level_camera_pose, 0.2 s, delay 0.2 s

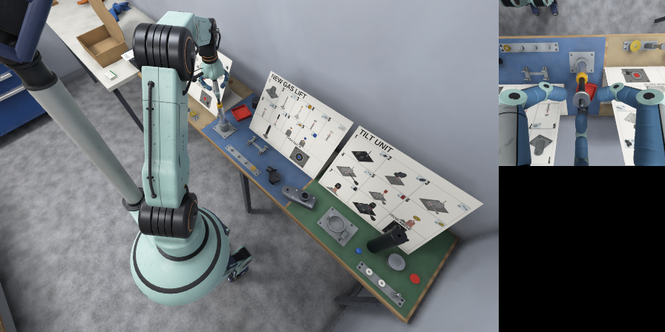R -167 678 749, -1 100 -1, -22 0 98, 43, tips 0 -30 134, 25 14 133, -26 14 134. Base. Camera 936, -4 87 49, 100 4 0
R458670437499600499478500598043t500500500i500500500m500500500 B500500500

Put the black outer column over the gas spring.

R458668437499600500478500598051t500497500i504502501m496503501
